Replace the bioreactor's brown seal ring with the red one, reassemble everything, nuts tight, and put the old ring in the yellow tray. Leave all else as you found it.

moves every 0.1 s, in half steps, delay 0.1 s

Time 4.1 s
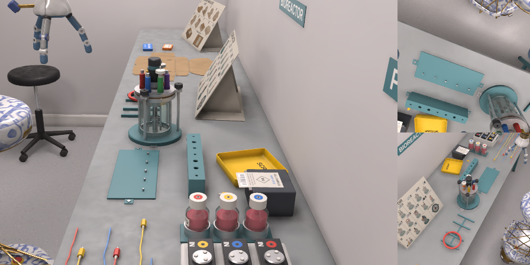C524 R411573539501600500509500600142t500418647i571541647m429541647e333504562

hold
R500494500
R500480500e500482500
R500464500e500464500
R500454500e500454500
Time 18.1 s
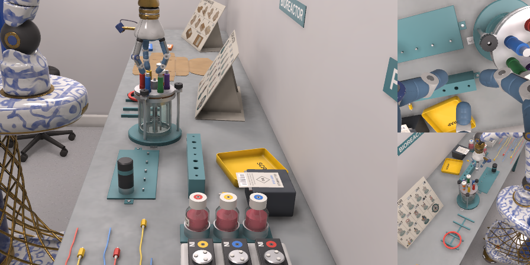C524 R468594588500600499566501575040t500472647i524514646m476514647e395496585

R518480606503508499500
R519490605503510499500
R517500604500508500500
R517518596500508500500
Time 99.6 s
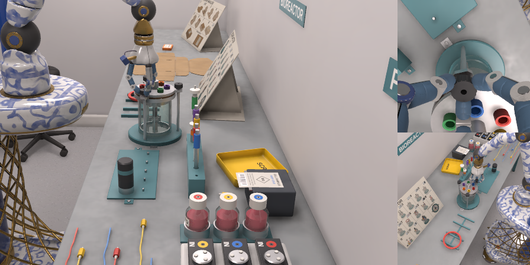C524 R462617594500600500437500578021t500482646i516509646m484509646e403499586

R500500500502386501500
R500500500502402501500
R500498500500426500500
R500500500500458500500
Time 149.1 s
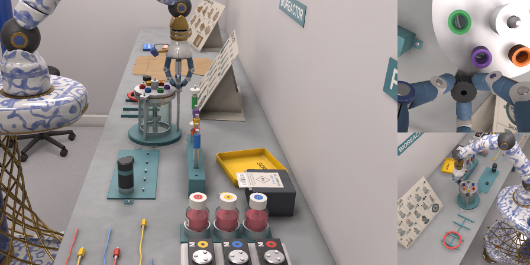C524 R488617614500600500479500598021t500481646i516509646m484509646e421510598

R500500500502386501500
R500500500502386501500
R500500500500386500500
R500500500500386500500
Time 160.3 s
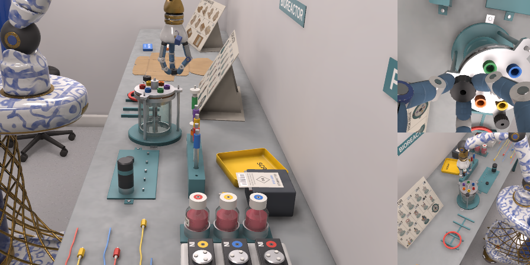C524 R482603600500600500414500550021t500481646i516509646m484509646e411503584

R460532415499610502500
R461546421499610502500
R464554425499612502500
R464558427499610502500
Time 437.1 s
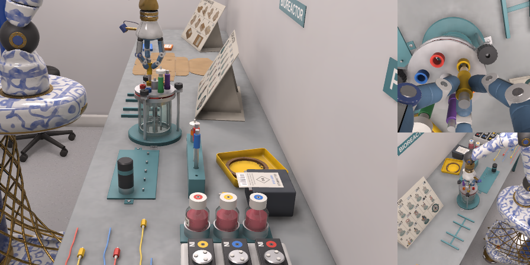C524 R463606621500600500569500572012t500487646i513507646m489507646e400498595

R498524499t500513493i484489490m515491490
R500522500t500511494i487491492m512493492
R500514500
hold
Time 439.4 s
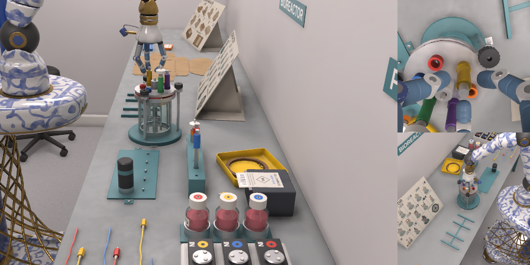C524 R463604621501600501568499573038t500473646i523514647m477513647e399497594

R554446441499490502500
R566472425499490502500
R568500417500492500500
R567520416500492500500
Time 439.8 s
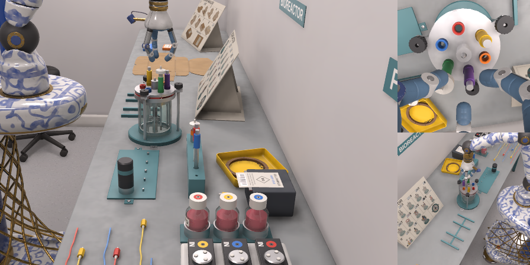C524 R475594608500600500563500578040t500472646i524514647m476514647e404499590

R564534417498490499500
R560546419498490499500
R556554422498490499500
R552562424499490497500
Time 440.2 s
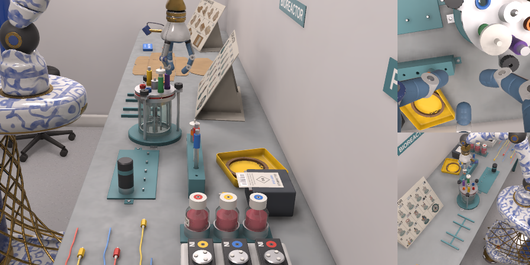C524 R489602590499600500558500582040t500472646i524514647m476514647e417507585

R548570428499490497500
R543576432499490497500
R537582438498492499500
R532590447498492499500
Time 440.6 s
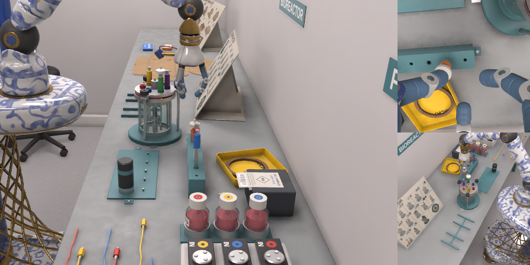C524 R499617575500600500551500586040t500472646i524514647m476514647e429517578

R521594466499492497500
R510592483499494497500
R503576495
R500554500e520526505
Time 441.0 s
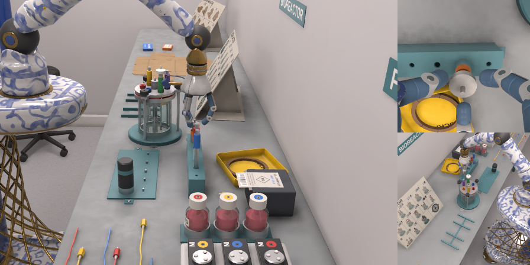C524 R503636569500600500547500588040t500472646i524514647m476514647e437528575

R497526501
R499508502500500500500
hold
R500500500
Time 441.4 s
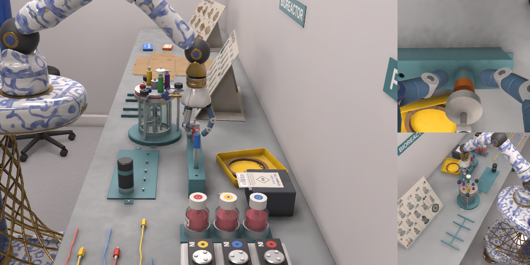C524 R503642569500600500547500588040t500472646i524514647m476514647e439529576

Rt500502500i498499500m503498500
Rt500504500i496498500m505497500
Rt500504500
Rt500504500i496497500m505497500
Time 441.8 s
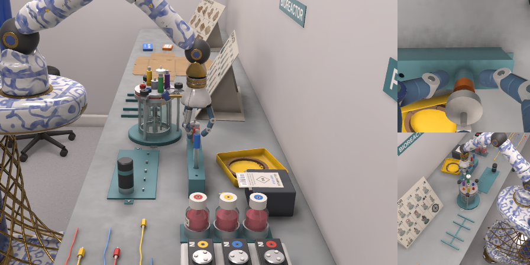C524 R503642569500600500547500588034t500475646i522513647m479512647e439529576

Rt500504500i496497500m505497500
Rt500504500i496497500m505497500
Rt500504500i496498500m505497500
Rt500504500i495498500m505497500
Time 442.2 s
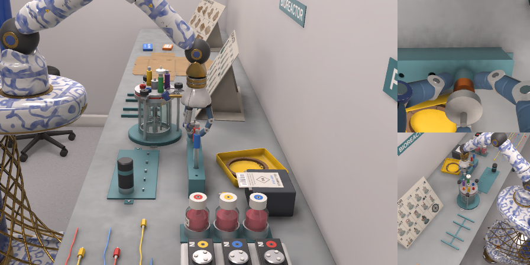C524 R503642569500600500547500588023t500480646i518510647m484509647e439529576

Rt500504501i495498500m505497500
Rt500501500i498499499m502499499
Rt500506497i491495495m510494494
Rt500512493i484491490m517490489
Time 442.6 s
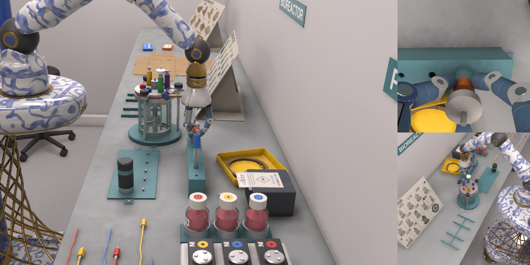C524 R503641569500600500547500588019t500482647i516509647m486508648e439529576

Rt500516491i480488487m521488486
Rt500515492
hold
Rt500514493
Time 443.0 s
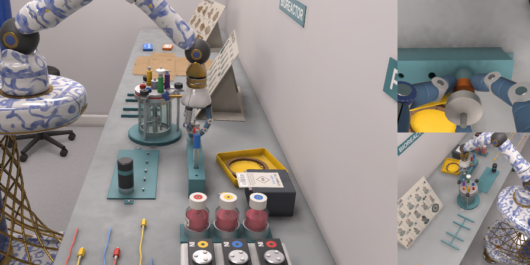C524 R503642569500600500547500588016t500483646i515508646m487507646e439529576

hold
R500494500
R500476500
R499452502
R495426509500504500500
R491408518500510500500
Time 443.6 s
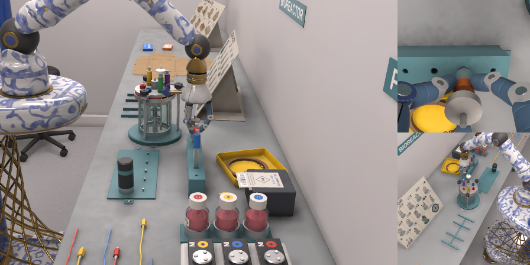C524 R503635569500600500547500588016t500483646i515508646m487507646e435524576

R485404533500512500500
R477408547500512500500
R469416559500510500500
R466422564499512502500
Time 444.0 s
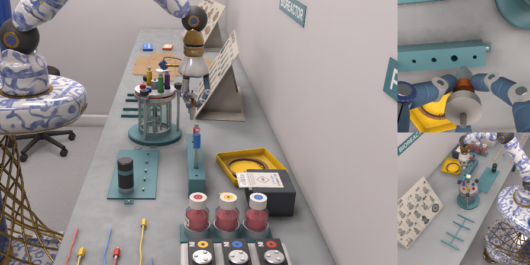C524 R499615577501600499555500584016t500483646i515508646m487507646e425513582

R466424568501512503500
R464428572502512501500
R460432574502512501500
R458438578500510500500
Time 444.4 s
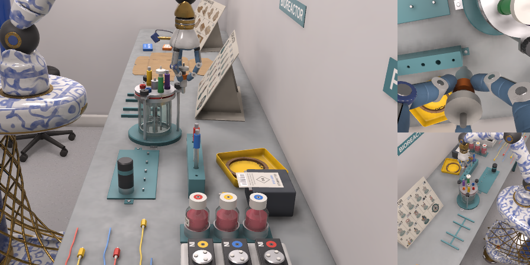C524 R491599592501600500562500579016t500483646i515508646m487507646e414505588

R457444579500510500500
R455454583501512503500
R454474584501512503500
R455500583502510501500
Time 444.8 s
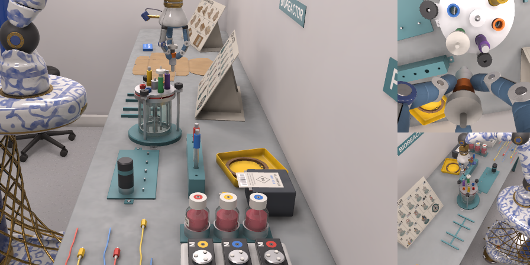C524 R481589609501600499568500573016t500483646i515508646m487507646e405500593

R463534566500510500500
R473562545500510500500
R487566522502508501500
R493552508502506501500
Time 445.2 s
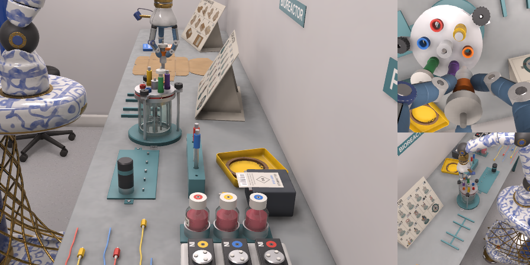C524 R474597621500600499573500568016t500483646i515508646m487507646e405500596

R497528501
hold
hold
hold
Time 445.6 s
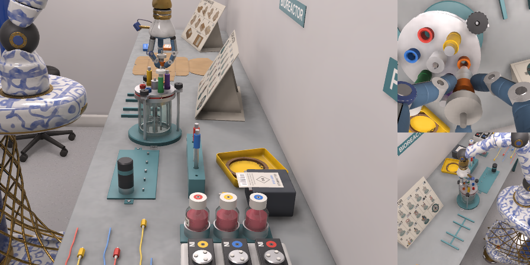C524 R473603622500600500575500567016t500483646i515508646m487507646e406501597

R500502500
R500506500501500503500
R498510499
R498510499501500503500i481489489m520490488
R499510502
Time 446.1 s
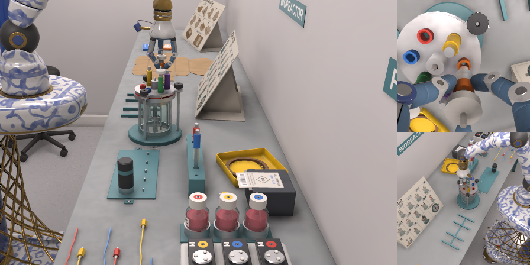C524 R473604622499600500575501567016t500483646i515508646m487507646e408502597

R500510500499500502500
R500510500
hold
hold
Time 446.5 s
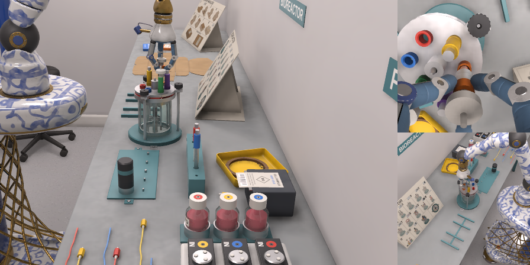C524 R473607622498600500575502567016t500483646i515508646m487508646e409503597

hold
R500516500
R500528500
R500522500
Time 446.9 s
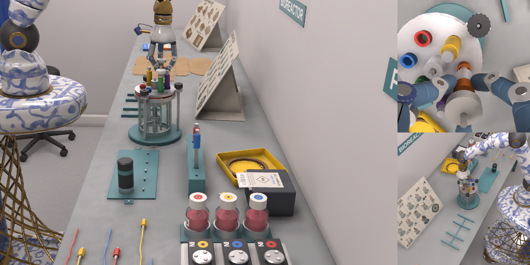C524 R473609622498600500575502567016t500483646i515508646m487508646e410503598

hold
R498500499
hold
Rt500512494i484491491m516491491
